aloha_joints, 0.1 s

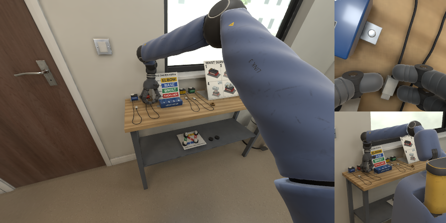R joints 122 -1 -130 66 -66 56 31, 873 90 7, -18 7 -98, -56 81 16, 14, tips 0 -21 159, 15 12 158, -15 20 161. Torso joints 339. Base. Head -2 32. Camera 146 -5 396, 84 -3 -54, -4 -100 0
[2.123, -0.024, -2.269, 1.157, -1.143, 0.973, 0.540, 0.09, 0.000, -0.021, 0.159, 0.015, 0.012, 0.158, -0.015, 0.020, 0.161, 0.339, 0.000, 0.000, 0.000, -0.036, 0.560]

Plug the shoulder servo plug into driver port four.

[2.123, -0.024, -2.269, 1.157, -1.144, 0.973, 0.540, 0.13, 0.000, -0.022, 0.159, 0.015, 0.019, 0.159, -0.015, 0.021, 0.161, 0.339, 0.000, 0.000, 0.000, -0.037, 0.561]
